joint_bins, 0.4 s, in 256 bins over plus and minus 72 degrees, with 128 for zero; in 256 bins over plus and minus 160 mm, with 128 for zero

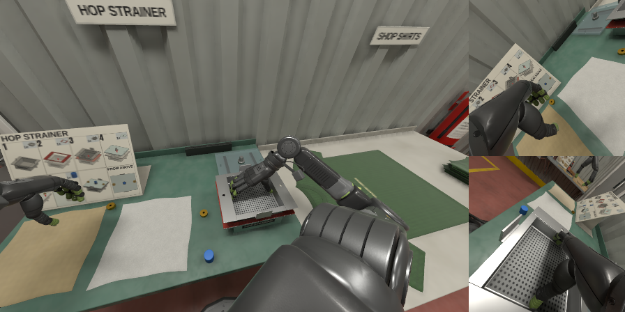R joints -23 52 37 125 92 -89 -44, 268 -364 82, -2 1 -100, 51 86 0, 96, tips 15 -20 117, 21 130 106, 4 127 111, -13 130 104, -30 124 85. L joints 75 36 -59 94 76 -75 2, 530 103 192, 0 0 -100, -65 76 0, 53, tips 15 -13 124, 21 -81 125, 4 -81 125, -12 -82 122, -27 -84 109. Torso joints 326. Base. Head -43 39. Camera 63 -61 567, 55 -53 -64, -69 -73 1

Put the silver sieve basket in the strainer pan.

127 127 126 127 126 129 126 255 128 128 128 128 128 129 128 128 129 128 128 128 128 128 128 128 128 128 128 128 128 128 143 128 128 128 128 128 128 128 128 128 128 128 128 128 128 128 128 128 128 128 128 128
